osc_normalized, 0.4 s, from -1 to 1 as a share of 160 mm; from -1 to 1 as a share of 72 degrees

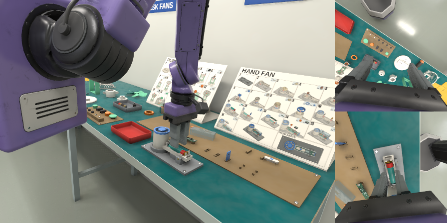R 350 -300 61, 0 0 -100, -92 38 0, 25. L 510 280 329, 0 0 -100, 0 100 0, 94. Base. Camera -196 -498 342, 87 38 -31, 42 -90 6

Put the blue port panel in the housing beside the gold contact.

[0.177, -0.332, 0.157, 0.000, 0.000, 0.000, 0.47, 0.000, 0.000, 0.000, 0.000, 0.000, 0.000, -1.00, 0.000, 0.000, 0.000]
